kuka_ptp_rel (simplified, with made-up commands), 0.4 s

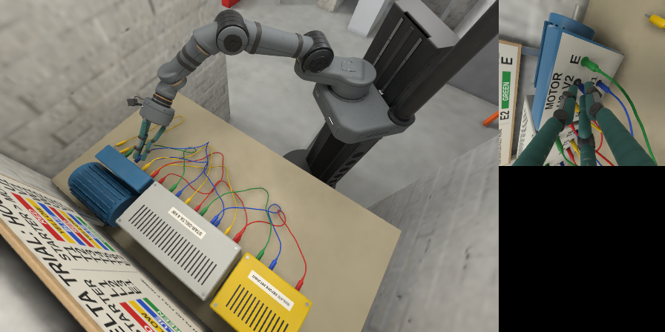R joints 28 -23 64 67 -85 -43 -74, 848 51 129, 61 55 -58, 38 -84 -40, 16. Torso joints 816. Base. Camera 586 518 831, -13 -43 -90, -97 25 3

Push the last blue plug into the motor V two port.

PTP_REL {A1 1.80, A2 -2.01, A3 1.53, A4 -0.30, A5 6.38, A6 -1.47, A7 -4.98}
GRIP(0.3)
